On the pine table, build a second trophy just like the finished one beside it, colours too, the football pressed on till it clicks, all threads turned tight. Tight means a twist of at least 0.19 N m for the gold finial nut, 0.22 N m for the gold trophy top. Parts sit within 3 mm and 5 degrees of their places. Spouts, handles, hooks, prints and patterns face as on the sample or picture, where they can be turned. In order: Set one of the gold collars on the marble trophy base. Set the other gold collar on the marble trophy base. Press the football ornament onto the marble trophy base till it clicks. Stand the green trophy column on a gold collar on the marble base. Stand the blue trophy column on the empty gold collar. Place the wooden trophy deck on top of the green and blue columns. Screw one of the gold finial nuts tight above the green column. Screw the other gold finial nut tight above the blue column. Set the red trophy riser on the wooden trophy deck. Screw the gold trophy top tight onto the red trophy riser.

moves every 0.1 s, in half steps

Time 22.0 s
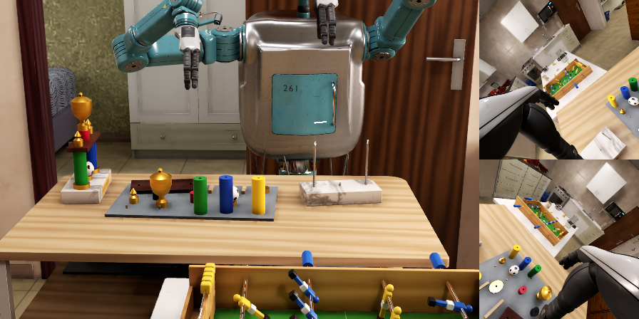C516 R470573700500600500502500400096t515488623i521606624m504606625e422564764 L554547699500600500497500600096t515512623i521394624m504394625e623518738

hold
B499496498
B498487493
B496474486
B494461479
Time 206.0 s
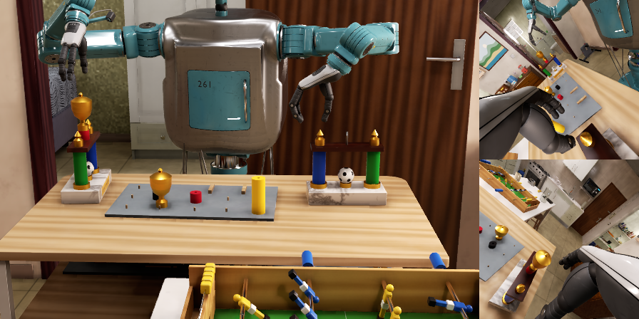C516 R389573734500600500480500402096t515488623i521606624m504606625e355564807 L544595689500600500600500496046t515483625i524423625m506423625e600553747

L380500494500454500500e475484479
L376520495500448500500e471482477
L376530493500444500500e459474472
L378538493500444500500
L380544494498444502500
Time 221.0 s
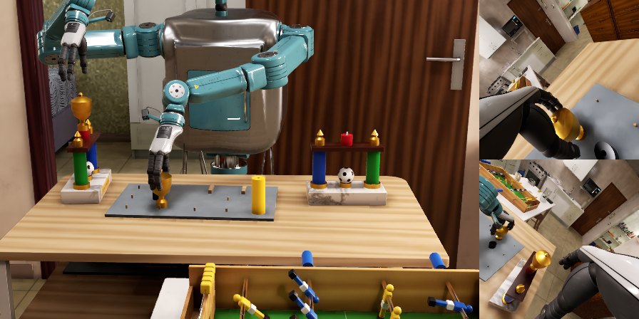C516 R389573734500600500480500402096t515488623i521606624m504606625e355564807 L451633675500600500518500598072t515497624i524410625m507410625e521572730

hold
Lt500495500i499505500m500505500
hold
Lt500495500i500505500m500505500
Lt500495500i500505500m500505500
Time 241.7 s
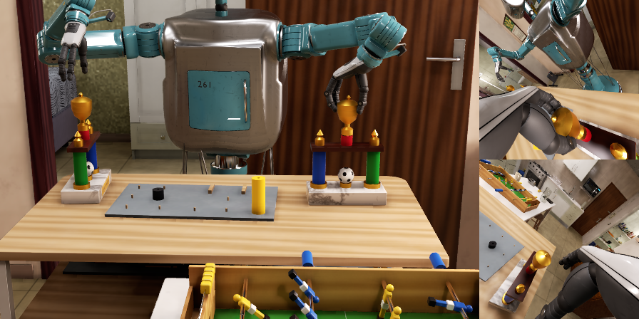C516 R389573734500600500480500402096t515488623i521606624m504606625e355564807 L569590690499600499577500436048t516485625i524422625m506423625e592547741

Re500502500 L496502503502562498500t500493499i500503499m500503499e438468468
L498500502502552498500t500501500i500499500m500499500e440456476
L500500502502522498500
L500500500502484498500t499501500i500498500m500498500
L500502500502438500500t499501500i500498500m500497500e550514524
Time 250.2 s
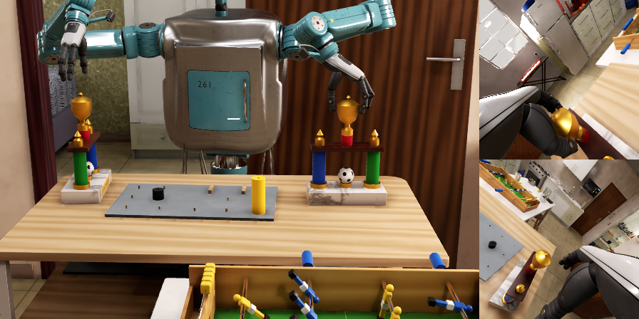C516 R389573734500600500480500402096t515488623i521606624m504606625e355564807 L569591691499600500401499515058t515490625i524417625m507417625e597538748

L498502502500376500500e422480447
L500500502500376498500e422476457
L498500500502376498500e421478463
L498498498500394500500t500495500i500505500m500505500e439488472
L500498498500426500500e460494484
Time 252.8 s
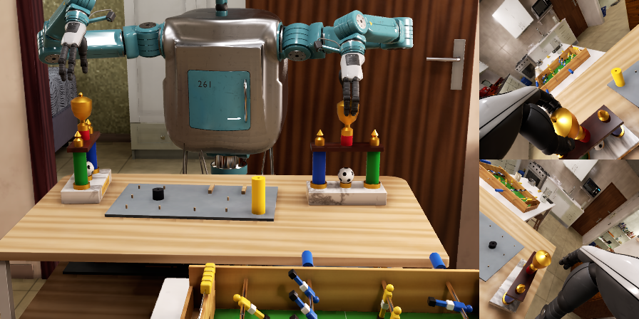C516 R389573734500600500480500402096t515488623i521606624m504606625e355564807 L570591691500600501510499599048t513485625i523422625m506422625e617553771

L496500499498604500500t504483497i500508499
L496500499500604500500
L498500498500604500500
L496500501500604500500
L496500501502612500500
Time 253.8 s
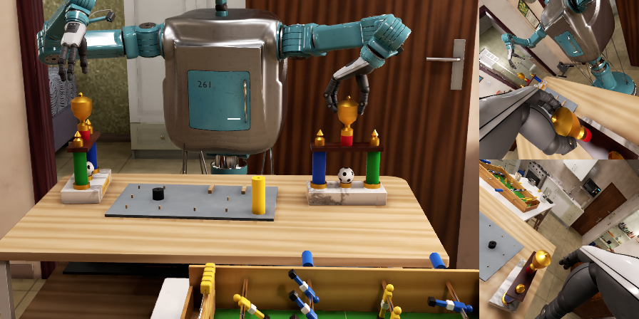C516 R389573734500600500480500402096t515488623i521606624m504606625e355564807 L569591690498600499587501451048t516485624i524422625m506423625e596548744

L496500503502580498500t499485498m500506499e428480449
Re500496502 L498500502502568498500t500493499i500503499m500503499e433468465
Re500498500 L498500502502556498500t500500499i500499500m500499500e442458477
L500500502502524498500t500501500i500499500m500499500
L500498500502486498500t499501500i500498500m500498500
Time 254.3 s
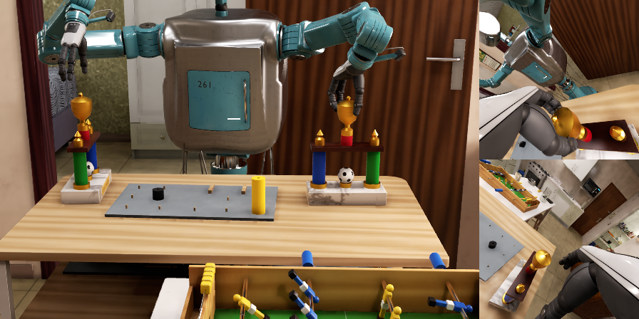C516 R389573734500600500480500402096t515488623i521606624m504606625e355564807 L569591691499600500551501414051t517488624i524421625m506423625e582542736

L502500502502442498500t499501500i500497500m500497500e551512528
L502500502502404498500t500503500i500496500m500496500e588526551
L504500501500384498500
L504500499500376498500
L502498500500376500500t499500500m500498500
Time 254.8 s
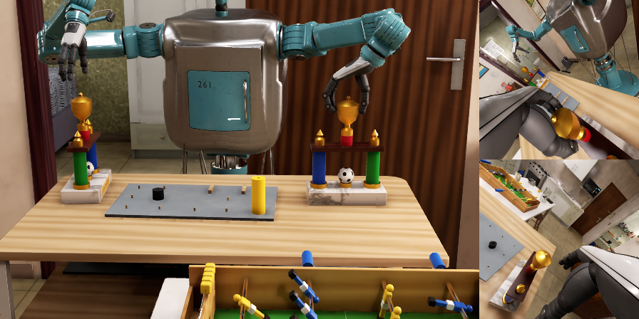C516 R389573734500600500480500402096t515488623i521606624m504606625e355564807 L569591690501600500598499479058t516491624i524417625m506419625e602546751

L500500502500376502500t499499500e577520598
L500500502500382502500m500499500
L498500500500390502500
L500500500500396500500
L500500500498400500500
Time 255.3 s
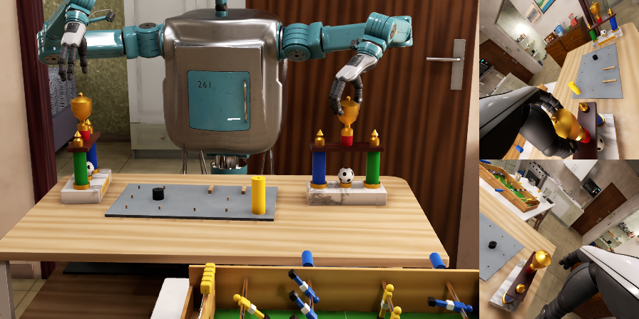C516 R389573734500600500480500402096t515488623i521606624m504606625e355564807 L569591691501600501568499573058t516490624i524417625m506417625e616552770

L500500500498402500500
L500500500500398502500i499500500
L500500500500394502500
L500500498498406500500t499495500i500505500m500505500
L502498498498432500500
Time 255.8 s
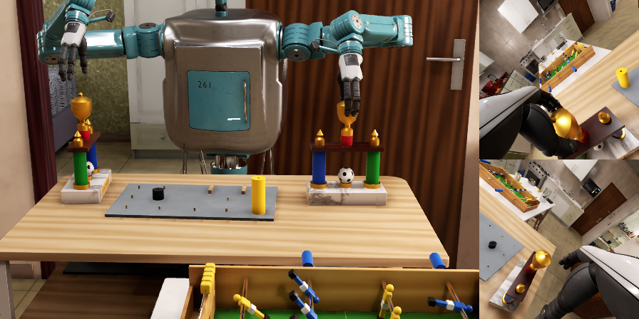C516 R389573734500600500480500402096t515488623i521606624m504606625e355564807 L569591691500600500486500599056t515489624i524418625m506418625e615551769

L502498500500470500500t500495500i500505500m500505500
L500500500500512500500t500501500i500505500m500505500
L500502500500550500500t501500500i500501500m501500500
L500502500502582500500t500493500i500502500m500502500
L500500500500594500500t501486499i499504500m500504499
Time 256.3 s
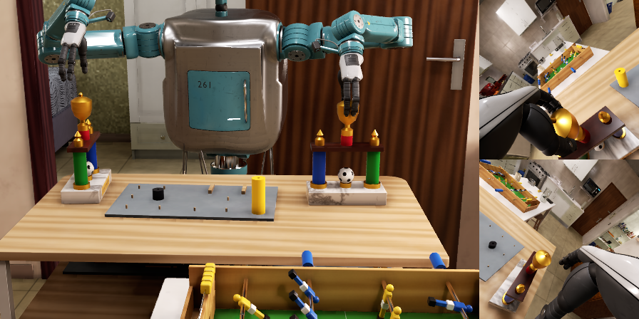C516 R389573734500600500480500402096t515488623i521606624m504606625e355564807 L569591691500600501505499600051t515487624i524422625m507421625e616553771

L500498500498578500500t501483498i499507499m500508498
L500498498498552500500t500484498i499507499
L498498498500526500500t500483497i499509498m500509498
hold
Li500508499
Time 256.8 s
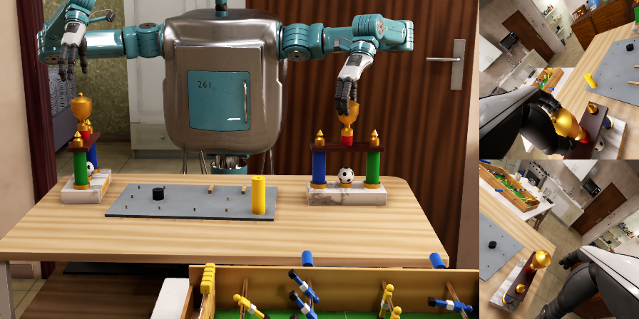C516 R389573734500600500480500402096t515488623i521606624m504606625e355564807 L569591691500600500545500589048t515486624i524424625m506423625e617555772

hold
Lt500482497
L500498500498508500500t500478496i499510499m500510498
L500498500498520500500t500477496
L500498498500534500500m500510497
L500498498500542500500
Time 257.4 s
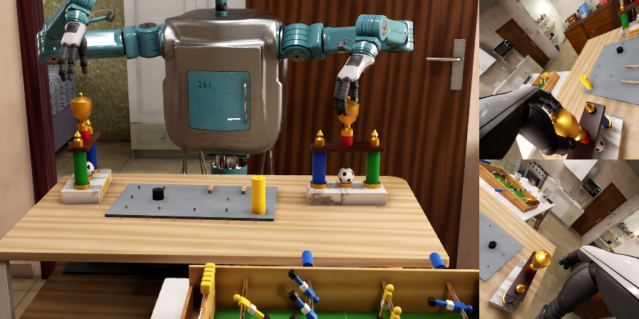C516 R389573734500600500480500402096t515488623i521606624m504606625e355564807 L569591691500600500556500583047t515486624i524424626m506423625e617555772

L498500498500546500500
L498498498500548500500
L500498498500550500500
L498498498500550500500
L498498500500548500500
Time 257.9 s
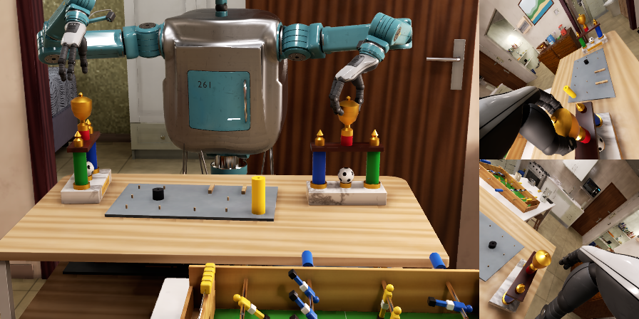C516 R389573734500600500480500402096t515488623i521606624m504606625e355564807 L569591691500600500586500552047t516486624i524424626m506424625e614553767

L498500500500548500500e479480470
L498500498500550500500
L498498498500550500500
L498498500500550500500
L498500500500548500500t496477496m500509498
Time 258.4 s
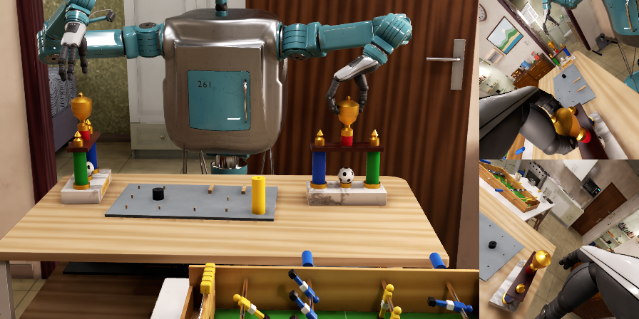C516 R389573734500600500480500402096t515488623i521606624m504606625e355564807 L569591691499600500599501511047t518486625i524424626m506424625e609549758

L498500500500540500500
L498500500500528500500
L498500500500522500500t493477496i499510498
L500500500500500500500
hold
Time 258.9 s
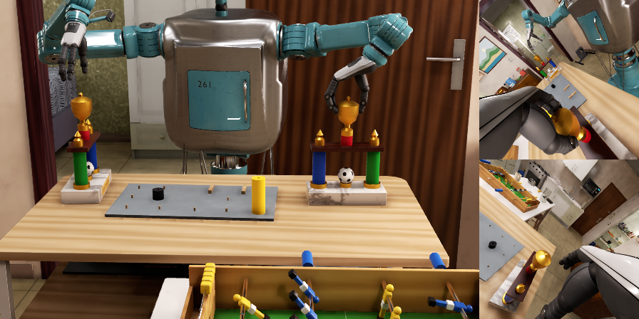C516 R389573734500600500480500402096t515488623i521606624m504606625e355564807 L569591691499600500600501492047t518486625i524424626m506424625e605549754

hold
Lt493478495
hold
L500500500500500500500
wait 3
Lt492478495i500510498
Lt495488498i500506499m500505498
Lt500499500i500501500m500501500
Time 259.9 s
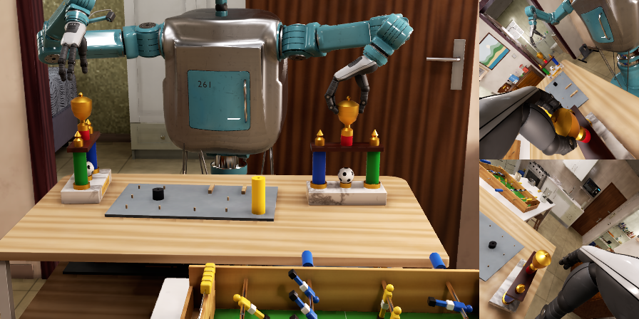C516 R389573734500600500480500402096t515488623i521606624m504606625e355564807 L569591691499600500600501495048t516486624i524423625m506423625e606549755

Lt500501500i500499500m500499500
Lt500501500i500498500m500499500
Lt499501500i500498500m500498500
Lt499502500i499497500m500497500
Lt498504500i499495500m500494500
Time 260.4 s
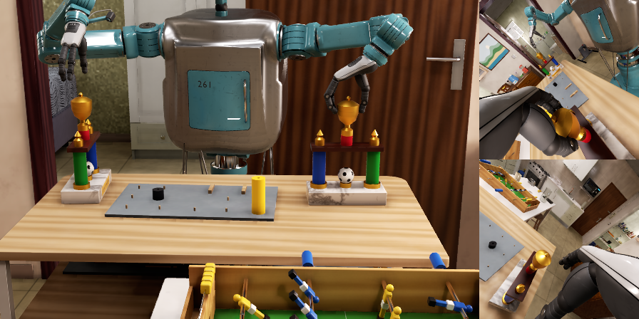C516 R389573734500600500480500402096t515488623i521606624m504606625e355564807 L569591691499600500600501494055t517489624i524420626m506420626e606549754

hold
Lt499501500m500497500
Lt499499500
L500494500t499504500i500495500m500495500
L500478498500502500500t499510500i500490500m500490500
L500456498t500509500
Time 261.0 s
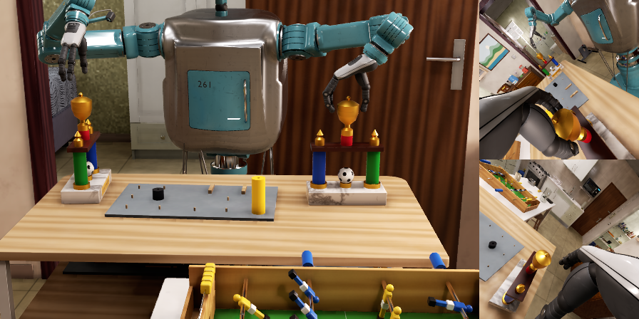C516 R389573734500600500480500402096t515488623i521606624m504606625e355564807 L569589690499600500600501494069t515495625i523411626m506411626e605548754

L498434500
L497424515i500498500
L492432542
L489448564
L488468570e534504548
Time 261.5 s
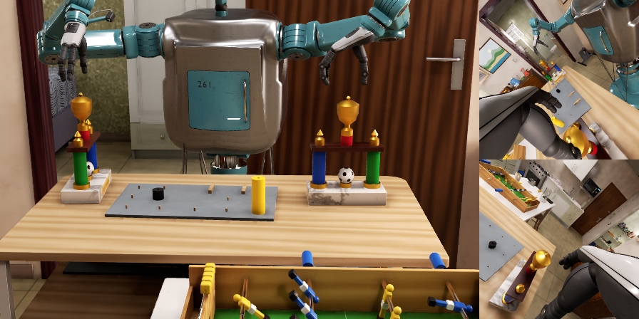C516 R389573734500600500480500402096t515488623i521606624m504606625e355564807 L568573698499600499600501493080t515501624i524406626m506406625e608545758

L490484561e529506541
L492494542
L497498523
L498500509
hold
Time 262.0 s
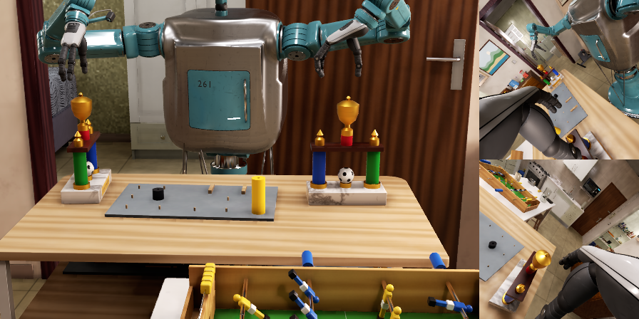C516 R389573734500600500480500402096t515488623i521606624m504606625e355564807 L566570708499600500600500493080t515501624i524406626m506406625e612546765

hold
hold
hold
hold
hold
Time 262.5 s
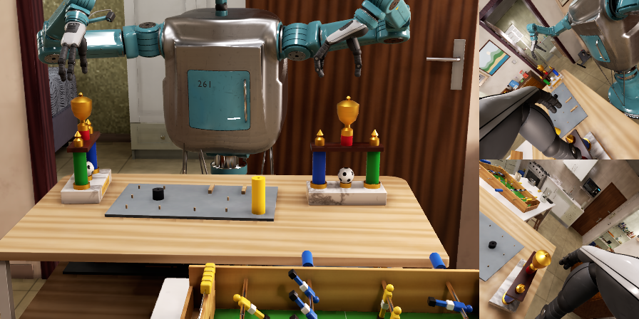C516 R389573734500600500480500402096t515488623i521606624m504606625e355564807 L566570708499600500600501493080t515501624i524406626m506406625e612546765

hold
hold
hold
hold
hold
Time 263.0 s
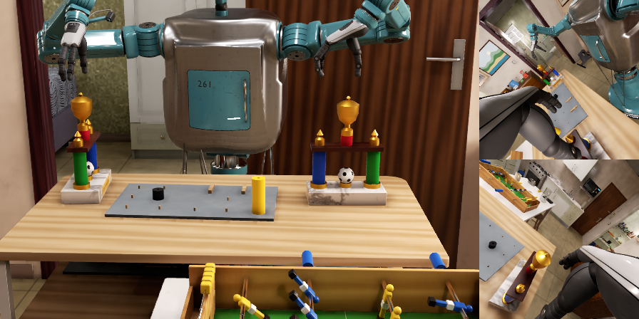C516 R389573734500600500480500402096t515488623i521606624m504606625e355564807 L566570708499600500600501493080t515501624i524406626m506406625e612546765

done
